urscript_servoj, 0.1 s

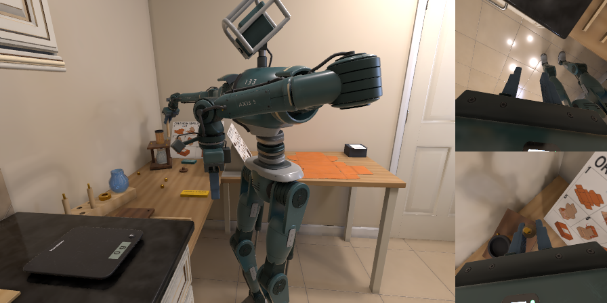R joints 106 105 -104 54 -104 54 19, 223 -887 296, 25 -53 -81, -91 -41 -2, 19. L joints 108 66 -114 123 92 -80 36, 371 272 271, -1 0 -100, -35 -94 0, 37. Torso joints 501. Base. Camera 588 786 536, -43 -86 -28, -89 46 -3
servoj([1.8435, 1.8271, -1.8221, 0.9422, -1.8135, 0.9371, 0.3372]) # right
rq_move(211) # right
servoj([1.8879, 1.1463, -1.9976, 2.1508, 1.6088, -1.3947, 0.6206]) # left
rq_move(170) # left
set_torso([0.501])
set_base([0.000, 0.000, 0.0000])

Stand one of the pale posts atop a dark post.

servoj([1.8419, 1.8292, -1.8204, 0.9489, -1.8171, 0.9382, 0.3430]) # right
rq_move(255) # right
